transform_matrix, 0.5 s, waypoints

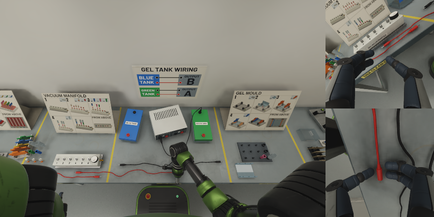R 258 -81 850, 0 0 -100, 100 1 0, 21, tips 0 -20 129, 12 18 130, -12 19 130. L 144 565 929, 90 -18 -41, -39 -75 -54, 26, tips 0 22 145, 12 -21 146, -12 -21 146. Base. Head 0 57. Camera 100 2 1829, 54 0 -84, 0 -100 0
right matrix: -0.005 1.000 -0.001 0.258 1.000 0.005 0.000 -0.081 0.000 -0.001 -1.000 0.850; gripper: 0.021; thumb: 0.000 -0.020 0.129; index: 0.012 0.018 0.130; middle: -0.012 0.019 0.130
left matrix: 0.208 -0.391 0.897 0.144 -0.643 -0.746 -0.175 0.565 0.737 -0.540 -0.406 0.929; gripper: 0.026; thumb: 0.000 0.022 0.145; index: 0.012 -0.021 0.146; middle: -0.012 -0.021 0.146
base: 0.000 0.000 0.000
head: 0.000 1.001

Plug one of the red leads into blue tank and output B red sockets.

right matrix: -0.005 1.000 0.000 0.258 1.000 0.005 0.000 -0.081 0.000 0.000 -1.000 0.849; gripper: 0.004; thumb: 0.000 -0.011 0.130; index: 0.012 0.009 0.130; middle: -0.012 0.009 0.130
left gripper: 0.027
head: 0.001 1.001
